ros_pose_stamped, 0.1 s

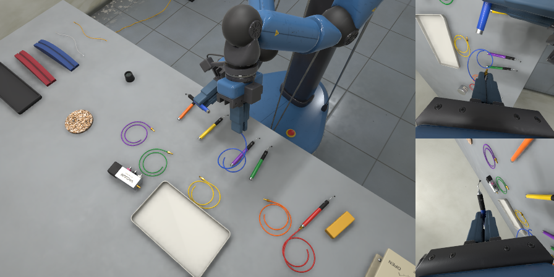R 574 83 924, 98 -1 -21, -20 34 -92, 9. L 560 206 945, 27 35 -90, -96 1 -28, 5. Camera 826 429 1518, -29 -38 -88, -76 65 -3
right_pose: {position: {x: 0.5740, y: 0.0826, z: 0.9238}, orientation: {x: -0.444, y: 0.639, z: -0.363, w: 0.513}}
right_gripper: {position: 0.0087}
left_pose: {position: {x: 0.5597, y: 0.2059, z: 0.9454}, orientation: {x: -0.704, y: 0.674, z: 0.023, w: 0.223}}
left_gripper: {position: 0.0055}

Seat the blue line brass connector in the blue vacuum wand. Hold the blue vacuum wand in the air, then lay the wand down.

right_pose: {position: {x: 0.5735, y: 0.0904, z: 0.9266}, orientation: {x: -0.451, y: 0.531, z: -0.463, w: 0.547}}
right_gripper: {position: 0.0005}
left_pose: {position: {x: 0.5710, y: 0.1801, z: 0.9450}, orientation: {x: -0.705, y: 0.669, z: 0.006, w: 0.234}}
left_gripper: {position: 0.0000}
